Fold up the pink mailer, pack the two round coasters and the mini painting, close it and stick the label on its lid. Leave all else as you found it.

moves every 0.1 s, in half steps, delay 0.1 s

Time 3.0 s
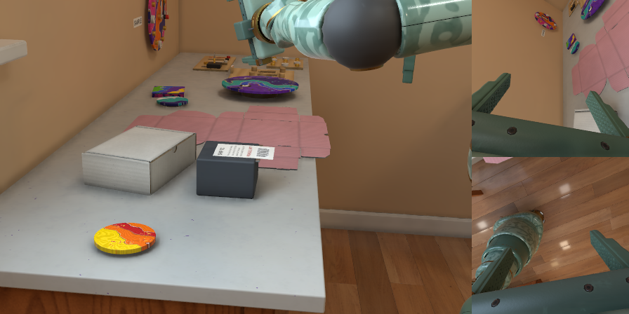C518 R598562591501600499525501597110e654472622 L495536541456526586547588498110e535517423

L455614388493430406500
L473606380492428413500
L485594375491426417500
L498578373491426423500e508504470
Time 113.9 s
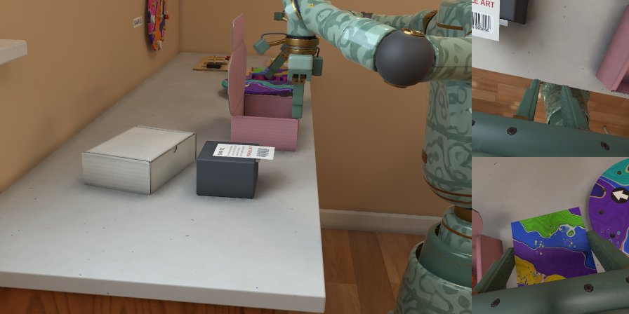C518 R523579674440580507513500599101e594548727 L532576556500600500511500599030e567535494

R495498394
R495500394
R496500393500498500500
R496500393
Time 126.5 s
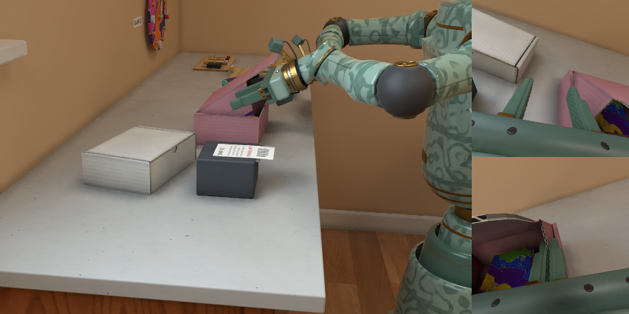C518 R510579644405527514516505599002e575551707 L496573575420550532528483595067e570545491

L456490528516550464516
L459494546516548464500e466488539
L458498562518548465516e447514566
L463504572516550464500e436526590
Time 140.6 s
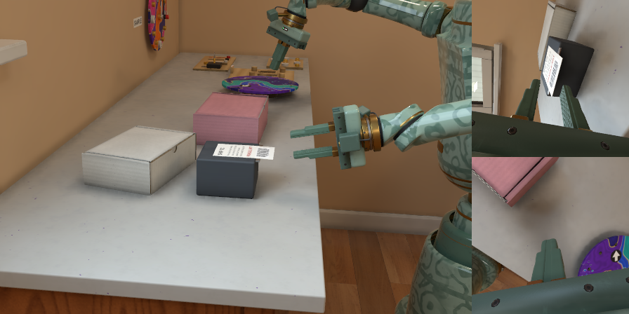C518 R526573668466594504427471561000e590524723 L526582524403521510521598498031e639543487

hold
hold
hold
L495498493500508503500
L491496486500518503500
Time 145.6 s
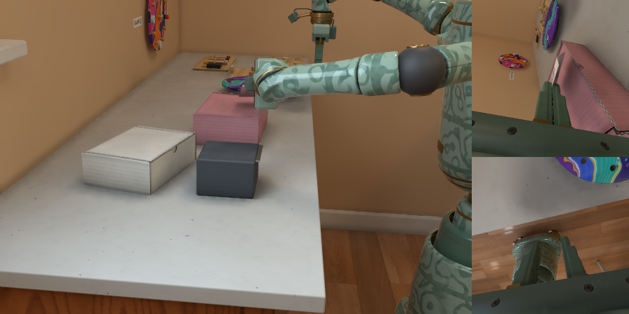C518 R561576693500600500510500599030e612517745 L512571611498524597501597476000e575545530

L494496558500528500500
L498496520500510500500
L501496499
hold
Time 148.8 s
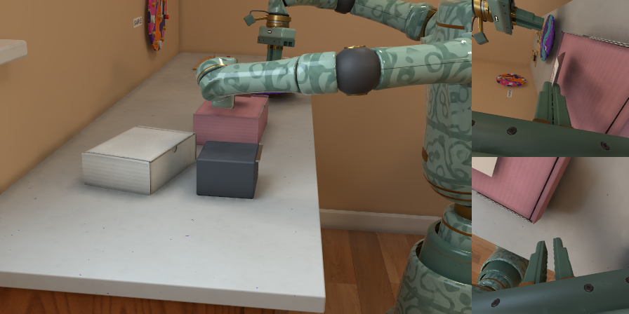C518 R522576654492599486438506578011e577527712 L497571608514524596496597476000e555546526

R452500452492450509500
R452500452491450510496
R452498452492450512500
R453498453494450510495
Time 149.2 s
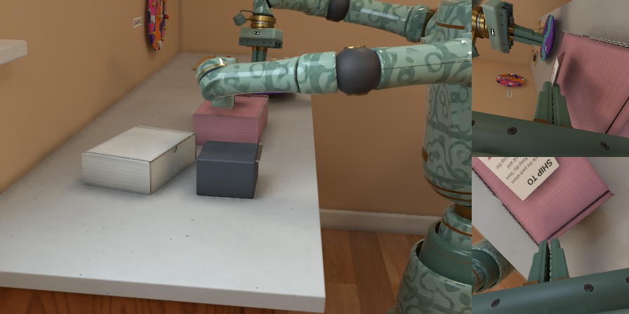C518 R511576644493597477413505549004e570532701 L497571608514524596496597476000e555546526

R453498450494450510500
R458500454494454510500
R474500472495472506500
R492498491497490503500
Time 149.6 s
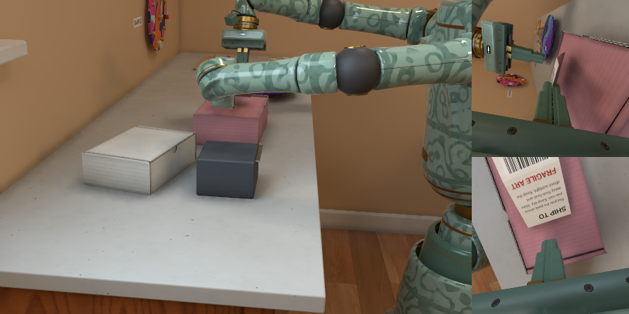C518 R501576634496595470401501516000e565536688 L497571608514524596496597476000e555546526

R500496500
hold
R500500497 L501502499
R497510479 L501512499
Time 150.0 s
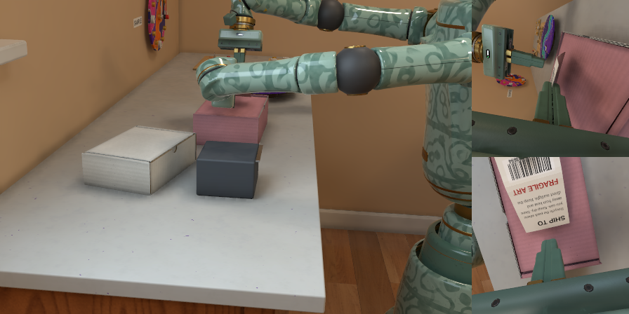C518 R501576633496595469401500515000e564536688 L497572608514524596496597476000e555546526

R495520463 L503520497
R495526461 L501528496
R497528468 L501528496
R499530477500500503500 L501526499
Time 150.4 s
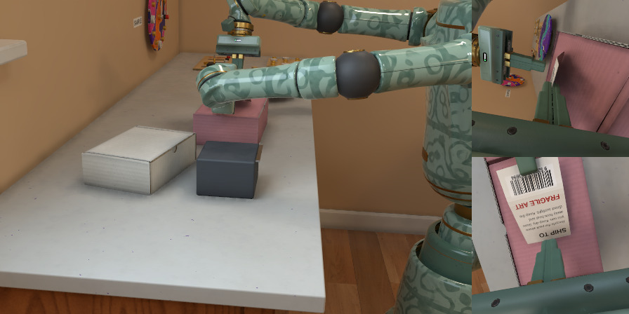C518 R499581626496595469401500515000e563538681 L497577607514524596496597476000e555550526

R499528486 L501522499
R499522492 L501516499
R500516497 L500510500
R501510501500500500500
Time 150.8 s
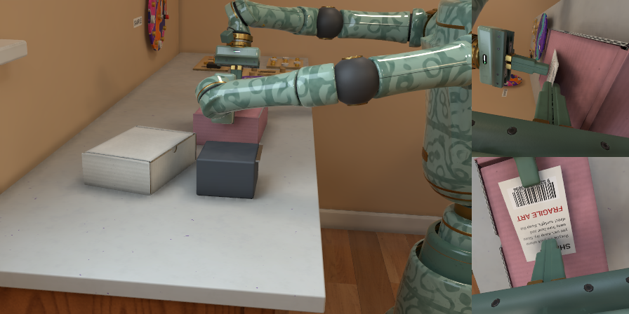C518 R499586624495595469401499514000e563541680 L497581607514524596496597476000e555552528

R501508501
hold
hold
hold
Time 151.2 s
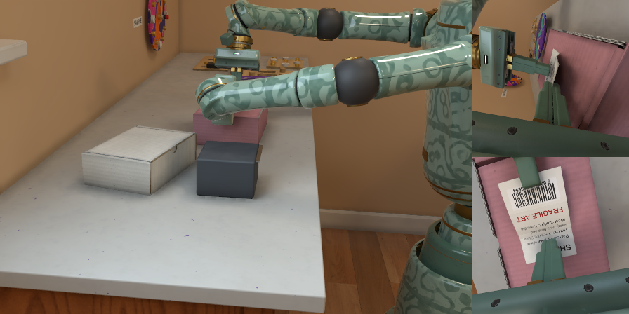C518 R499587624495595469401499514000e563542680 L497581607514524596496597476000e555552528

hold
R501506501 L501494501
L501492501500500497516
hold
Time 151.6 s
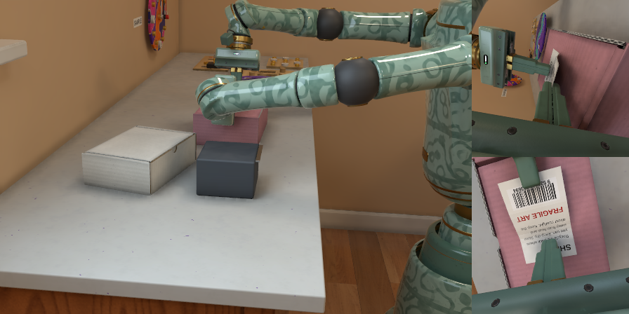C518 R499587624495595469401499514000e563542680 L497580607514524596497597476016e555551527

hold
hold
L500498497
L499498486
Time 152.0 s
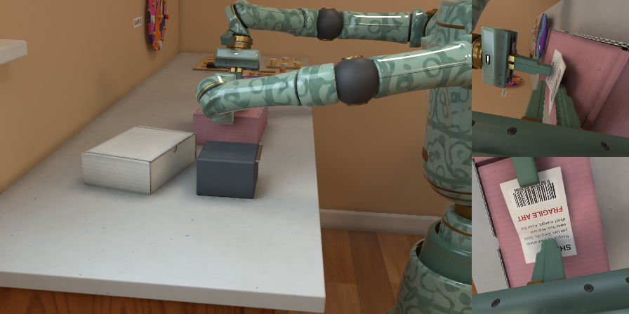C518 R499587624495595469401499514000e563542680 L497580607514524596497597476016e555551528

L497496468
L493496438499500501500
L491496420494500500500
L491502428482500503500
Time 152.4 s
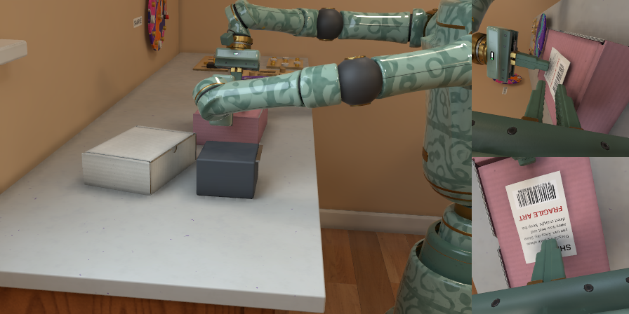C518 R499587624495595469401499514000e563542680 L495580595514526596497597474016e556550523

L496510451468500503500
L496514465462500504500
L497514470461500505500
L495514472461502505500
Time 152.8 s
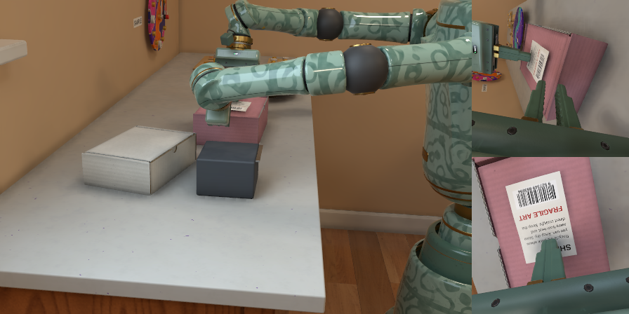C518 R499587624495595469401499514000e563542680 L494583586512549586494587451016e556543520

L495512472463502505500
L499506483476500503500
hold
L500500500
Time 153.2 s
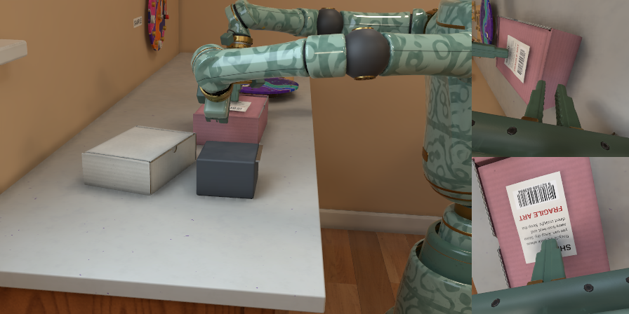C518 R499587624495595469401499514000e563542680 L493584583511564576491577436016e556538521

hold
L500502503
L501516517500502500500
R503504500 L500530530
R501504496 L500532530
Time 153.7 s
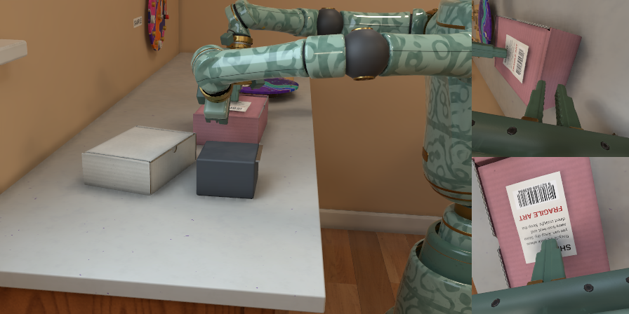C518 R499587624495595469401499515000e563542680 L493587585512564576491577436016e555540523

R502504489 L501522520e497506513
R501506469 L502510510
R501506450
R498506442
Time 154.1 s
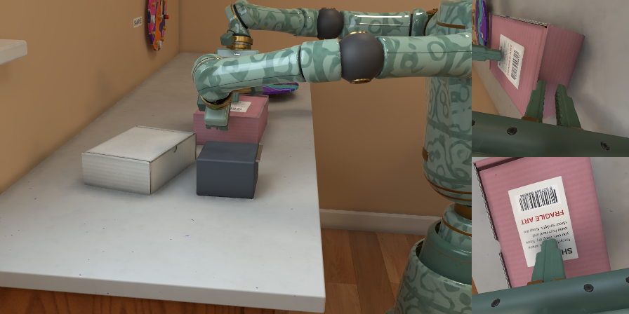C518 R499587620495595470401499515000e562541675 L494590588511564576491577437016e555540525

R495504439
R492506437
R491506438
R494504447
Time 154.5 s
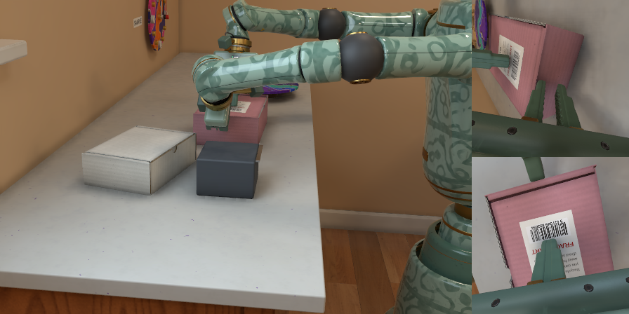C518 R498587608495595470401499514000e562540660 L494591588511564576491577436016e555540525

R494504455
R495506472
hold
R500504497
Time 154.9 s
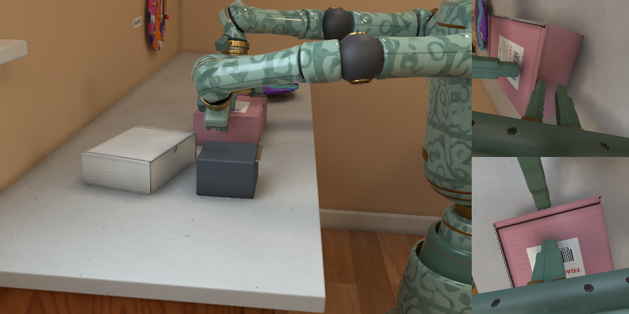C518 R497587601495595470401499514000e564539650 L494591588511564576491577436016e555540525

hold
hold
R505470512 L497472476500500500505
R512438529500500500518e490470560 L494440452500500500519
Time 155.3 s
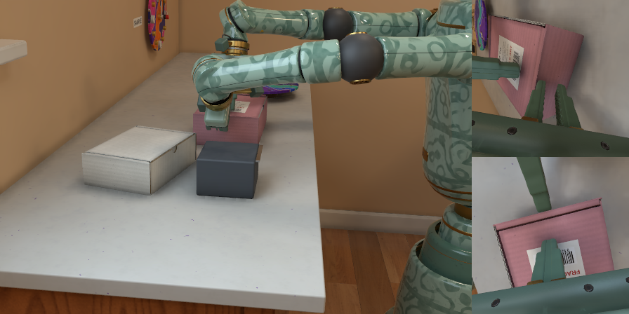C518 R497585601495595470401499514000e563539653 L493589586512564576491577437021e555540524

R519426548 L494418444
R527436564499500499534 L497416449499502501515
R529448579 L494416455
R532454590500500500516 L495420463500500500500
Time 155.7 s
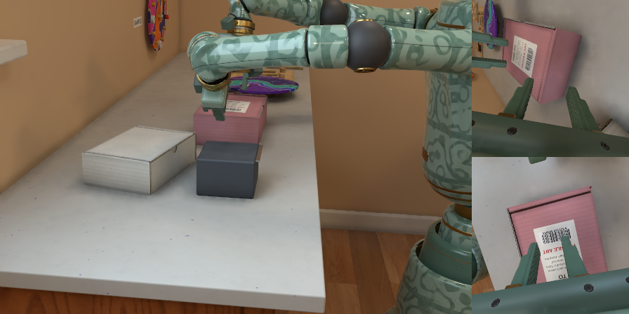C518 R501573611495595469401499515034e562533673 L492574576511564576490576436050e557531521

R534456594 L499448477
R534460586 L501480493
R522476554
R508490521 L501500501
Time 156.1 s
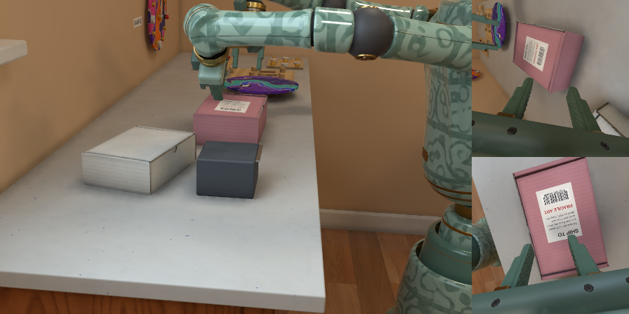C518 R508564630494595470401499515050e566530691 L491565573511564576490576436050e557529522

R502496504
hold
hold
hold
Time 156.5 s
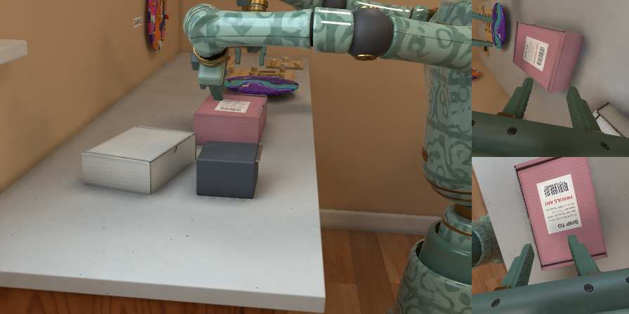C518 R508564630495595470401499515050e566530691 L491565572511564576490577436050e557529522

hold
hold
hold
hold
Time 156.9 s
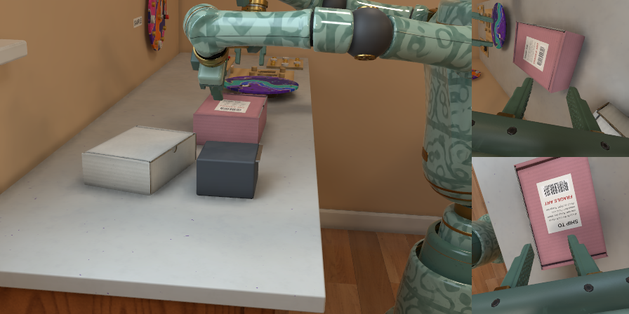C518 R508564630495595470401499515050e566530691 L491565572511564576490577436050e557529522

hold
hold
hold
hold
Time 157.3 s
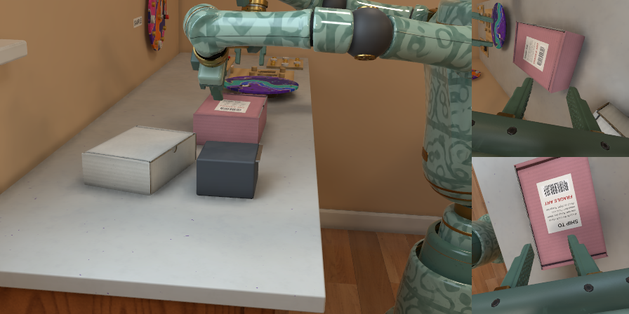C518 R508564630495595470401499515050e566530691 L491565572511564576490577436050e557529522

done
